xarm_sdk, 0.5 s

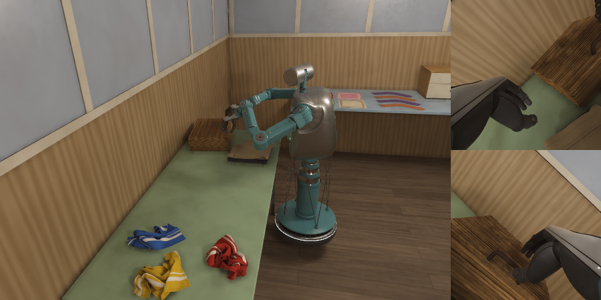R 604 -122 186, 45 6 -89, 89 11 45, 35, tips 16 21 124, 21 71 126, 4 71 126. L 554 176 203, 9 0 -100, -100 1 -9, 22, tips 15 -29 124, 21 -65 125, 4 -65 125. Base. Camera 113 2188 1040, 20 -88 -43, -98 -21 -3
right.set_servo_cartesian([603.6, -122.3, 186.4, 153.3, 0.0, 97.1])
right.set_gripper_position(308)
right.move_thumb(15.6, 21.4, 124.4)
right.move_index(21.1, 71.3, 125.8)
right.move_middle(4.5, 71.3, 125.5)
left.set_servo_cartesian([554.2, 176.1, 202.8, -174.9, 0.0, -90.3])
left.set_gripper_position(191)
left.move_thumb(15.2, -28.6, 124.2)
left.move_index(21.0, -65.2, 125.1)
left.move_middle(4.0, -65.3, 125.3)
base.move(0.0, 0.0, 0.0)

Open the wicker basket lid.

right.set_servo_cartesian([629.3, -120.3, 146.5, 152.2, -0.1, 97.1])
right.set_gripper_position(281)
right.move_thumb(15.5, 23.4, 124.6)
right.move_index(21.1, 69.9, 125.7)
right.move_middle(4.5, 70.9, 125.0)
left.move_thumb(15.1, -28.7, 124.2)
left.move_middle(4.7, -66.1, 125.0)
base.move(-0.3, 0.1, 0.0)
